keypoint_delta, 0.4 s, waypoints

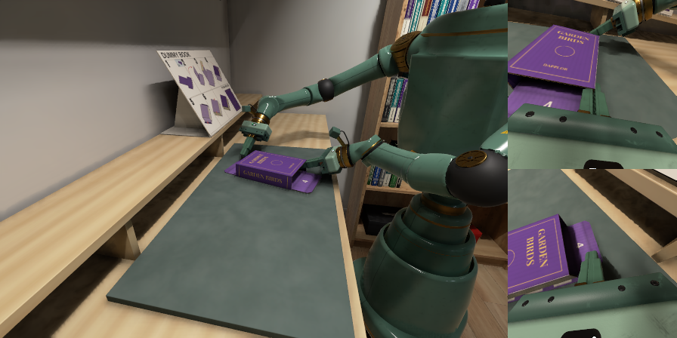R -39 335 816, -44 68 -59, -80 0 60, 0. L 159 340 721, -80 40 45, 50 1 87, 2. Base. Camera 384, 0 44 90, 100 1 0

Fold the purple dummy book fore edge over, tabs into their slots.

R524490522477514532484514539 L473499450545501546541501560
